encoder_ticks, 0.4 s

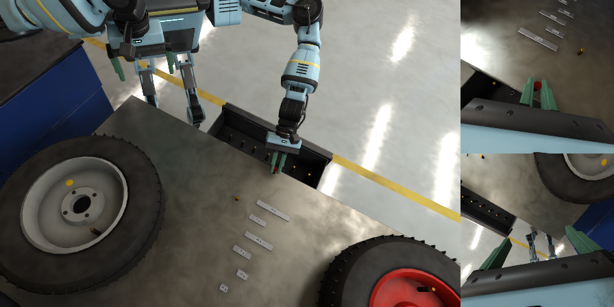R joints 151 17 -83 81 -64 109 -110, 483 -61 493, 0 0 -100, 0 -100 0, 110. L joints -43 136 49 84 97 -17 11, 704 281 186, 62 -33 -71, -47 -88 0, 14. Torso joints 340. Camera 1002 -27 974, -44 19 -88, 28 96 7
3762,2243,1107,2969,1321,3286,797,110,1554,3593,2604,3000,3154,1852,2169,14,340

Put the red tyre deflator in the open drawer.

3761,2242,1107,2968,1321,3286,797,110,1598,3569,2605,3034,3160,1819,2168,11,340
